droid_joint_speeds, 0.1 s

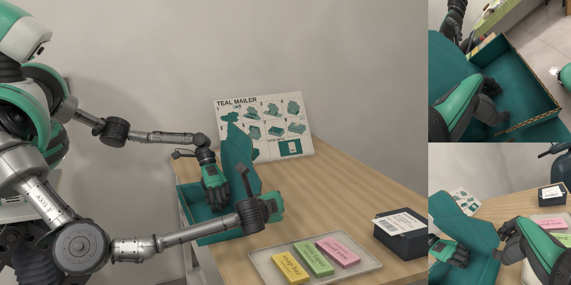R joints 33 36 -17 70 98 -58 2, 589 -212 140, -7 86 -51, 100 8 0, 26, tips 15 26 124, 21 67 125, 4 67 125, -13 68 122, -27 69 109. L joints 49 18 -51 66 75 -68 -57, 522 21 17, -1 0 -100, -10 100 0, 45, tips 16 -16 124, 20 -76 125, 4 -76 125, -12 -76 122, -28 -79 110. Torso joints 318. Base. Camera 271 -985 624, 25 91 -35, 96 -28 -5

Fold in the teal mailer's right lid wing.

[-0.01, 0.01, 0.00, 0.04, -0.01, 0.01, 0.04, 0.73, 0.000, 0.000, 0.000, 0.000, 0.000, 0.000, 0.000, 0.000, 0.000, 0.000, 0.000, 0.000, 0.000, 0.000, 0.000, 0.00, 0.00, 0.00, 0.01, 0.00, 0.00, 0.00, 0.55, 0.000, 0.000, 0.000, 0.000, 0.000, 0.000, 0.000, 0.000, 0.000, 0.000, 0.000, 0.000, 0.000, 0.000, 0.000, 0.000, 0.000, 0.000, 0.00]
